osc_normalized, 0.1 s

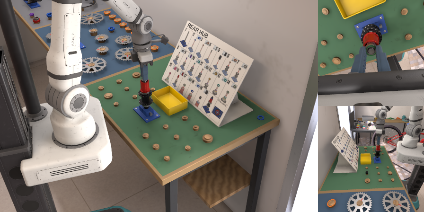R 357 184 193, 0 0 -100, 4 -100 0, 18. Camera 106 -1068 1023, 19 77 -61, 97 -26 -3

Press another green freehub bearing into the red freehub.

[0.000, 0.000, -0.021, 0.000, 0.000, 0.000, 0.68]
